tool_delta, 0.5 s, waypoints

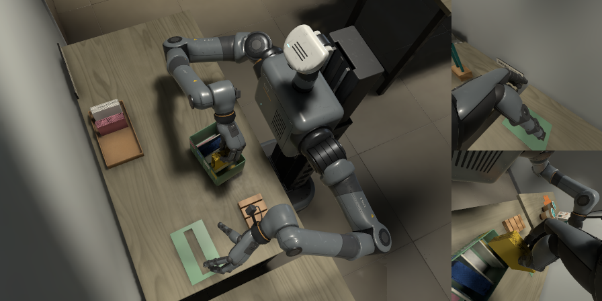R 70 1137 494, -28 94 -19, 66 5 -75, 17, tips 17 28 124, 25 63 125, 6 61 125, -13 56 121. L 36 1117 187, -70 67 26, 27 -10 96, 96, tips 17 13 122, 29 -106 123, 6 -107 125, -18 -107 121. Base. Camera 2158, 5 91 40, 100 -6 0

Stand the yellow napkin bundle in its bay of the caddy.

R509510503499500499485t501505499i500497499m500498499r500500500 L500500500
